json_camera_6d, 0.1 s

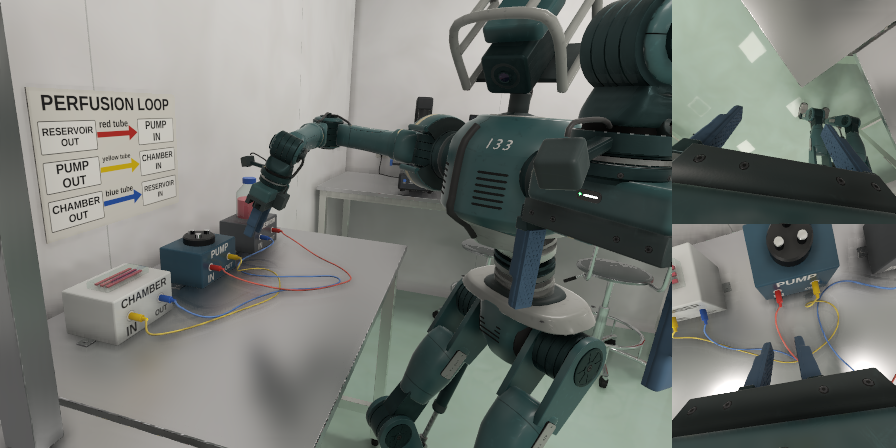R -192 11 993, -42 84 36, 29 -25 92, 30. L 194 81 337, -5 96 28, -39 -27 88, 110. Base. Camera 454, 5 -96 -27
{"right": {"position": [-0.192, 0.011, 0.993], "rotation": [-0.864, -0.486, 0.135, 0.286, -0.251, 0.925], "gripper": 0.030}, "left": {"position": [0.194, 0.081, 0.337], "rotation": [-0.920, 0.059, -0.388, -0.389, -0.275, 0.880], "gripper": 0.110}, "base": [0.000, 0.000, 0.000]}

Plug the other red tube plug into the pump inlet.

{"right": {"position": [-0.189, 0.009, 0.991], "rotation": [-0.866, -0.482, 0.135, 0.286, -0.254, 0.924], "gripper": 0.030}, "left": {"position": [0.193, 0.081, 0.337], "rotation": [-0.920, 0.059, -0.388, -0.389, -0.274, 0.880], "gripper": 0.110}, "base": [0.000, 0.000, 0.000]}
